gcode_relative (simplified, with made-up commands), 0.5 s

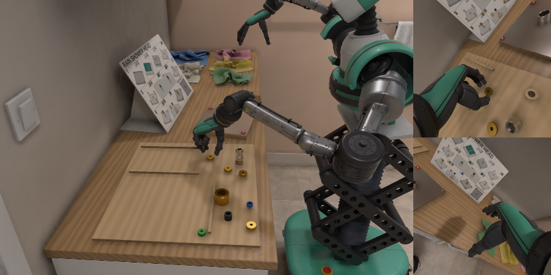R 400 -328 239, 0 0 -100, 100 0 0, 96, tips 15 -12 123, 21 106 124, 4 106 125, -13 107 122, -28 104 102. L 541 237 47, 0 -1 -100, -87 49 0, 30, tips 15 -24 124, 24 -69 125, 6 -69 125, -10 -40 67, -22 -39 60. Base. Camera 446 1185 625, 10 -87 -49, -100 -10 -3

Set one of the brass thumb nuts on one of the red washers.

T2 G91 G1 X0.2 Y0.2 Z-15.1 A0.0 B0.0 C0.0 S29.6
